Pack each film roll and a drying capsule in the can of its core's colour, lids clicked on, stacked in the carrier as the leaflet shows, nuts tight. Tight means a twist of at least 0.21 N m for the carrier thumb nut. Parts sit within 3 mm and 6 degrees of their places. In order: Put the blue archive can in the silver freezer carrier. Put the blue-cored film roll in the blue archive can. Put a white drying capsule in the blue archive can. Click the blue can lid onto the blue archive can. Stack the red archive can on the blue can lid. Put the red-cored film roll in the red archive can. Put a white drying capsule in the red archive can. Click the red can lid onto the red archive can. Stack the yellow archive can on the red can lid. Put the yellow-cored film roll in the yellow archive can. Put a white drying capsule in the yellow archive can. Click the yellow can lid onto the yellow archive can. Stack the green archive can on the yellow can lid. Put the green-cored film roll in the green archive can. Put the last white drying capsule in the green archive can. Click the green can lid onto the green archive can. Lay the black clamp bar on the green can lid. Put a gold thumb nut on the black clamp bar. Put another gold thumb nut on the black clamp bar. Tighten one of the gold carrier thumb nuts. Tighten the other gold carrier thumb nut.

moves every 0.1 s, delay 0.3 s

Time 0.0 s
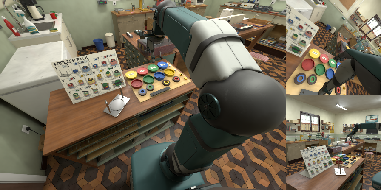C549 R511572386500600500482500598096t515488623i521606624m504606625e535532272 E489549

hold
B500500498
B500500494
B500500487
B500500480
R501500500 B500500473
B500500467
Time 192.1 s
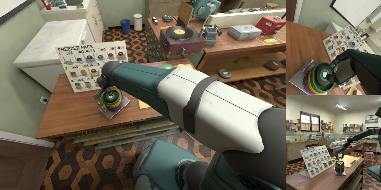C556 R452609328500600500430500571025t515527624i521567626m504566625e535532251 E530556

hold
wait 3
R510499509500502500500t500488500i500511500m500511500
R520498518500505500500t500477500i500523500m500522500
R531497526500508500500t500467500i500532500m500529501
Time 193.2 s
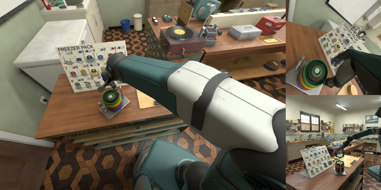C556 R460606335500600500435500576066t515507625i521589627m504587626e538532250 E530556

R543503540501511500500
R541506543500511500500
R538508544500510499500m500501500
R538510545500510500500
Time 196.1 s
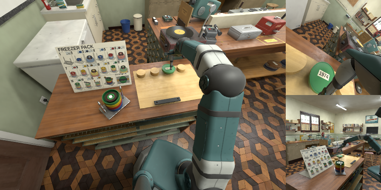C556 R552628409500600500503500600096t515480619i521611622m504614621e553553294 E530556

R500516500
R500508500
hold
hold
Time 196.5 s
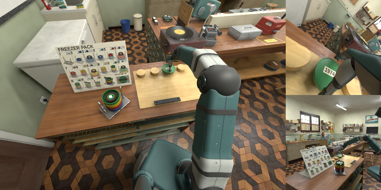C556 R552638409500600500503500600096t515480619i521611622m504614621e553556296 E530556

hold
Rt500507504i500490504m500495503
hold
Rt500507503m500495503
Rt500502501i500501500m500495502
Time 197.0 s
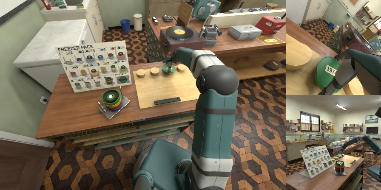C556 R552640409500600500503500600096t515481619i521611622m504613621e553556297 E530556

Rm500495502
Rm500495501
Rm500495500
hold
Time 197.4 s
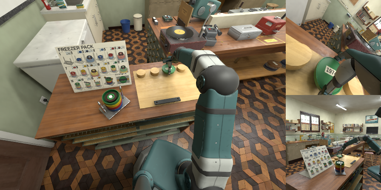C556 R552640409500600500503500600096t515483621i521605624m504607625e553556297 E530556

Rt500508503i500498501m500501500
Rt500514504i500494502m500499500
Rt500520505i500490503m500496501
Rt501520505i500488503m500494501
R501495500m500493501
R501483500
R496470498500499500500t500518504i499489503
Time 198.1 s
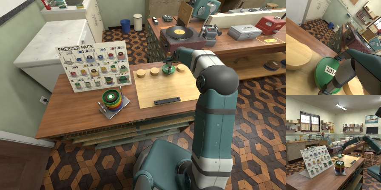C556 R552639409500600500503500600096t515486622i521606624m504604625e553556297 E530556

R487463494500498500500
R475467488500496500500
R463477482500494500500
R455485477500492500500
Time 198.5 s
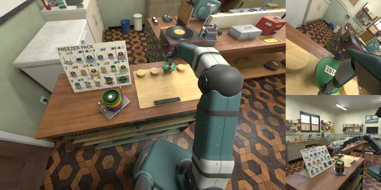C556 R550631408500600500502500600096t515486622i521605624m504604625e552554295 E530556

R453487474500491500500
R453487471500491500500
R454488470499492500500
R455488468499492500500
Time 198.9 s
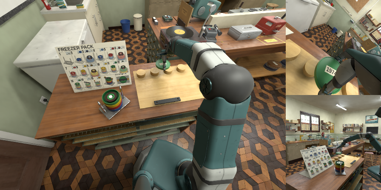C556 R534621400500600500492500600096t515486622i521605624m504604625e548547287 E530556

R456488467500491500500
R458487464500491500500
R459487463499492500500
R460487461499491501500
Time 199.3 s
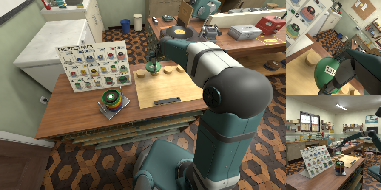C556 R514616386500600500478500598096t515486622i521605624m504604625e543541277 E530556

R462487459500491500500
R463487458500491500500
R464487458499490500500t500516504i500488503m501493501
R462489459499490500500
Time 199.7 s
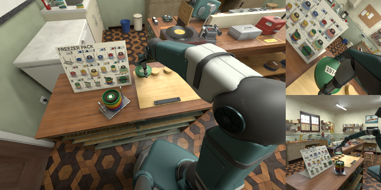C556 R498610370500600501465499594096t515486622i521605624m504604625e541536265 E530556

R460491460499490500500
R457494462499489500500
R454497465500489500500
R453498466500489501500
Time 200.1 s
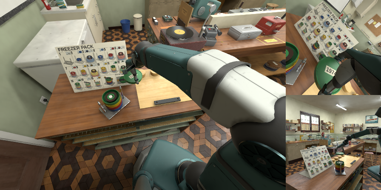C556 R482605352500600501451500587096t515485622i521604625m504603626e541532254 E530556

R454499465499489500500
R460500469499490500500
R470500475500492500500
R481500483500495501500
